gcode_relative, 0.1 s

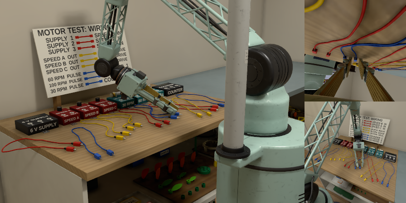R 504 -118 28, -74 -42 -53, 49 -87 0, 30. Camera -522 988 489, 69 -67 -27, -70 -71 -2

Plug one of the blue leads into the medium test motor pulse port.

G91 G1 X0.0 Y-0.1 Z0.0 A0.0 B0.0 C0.0 S0.1
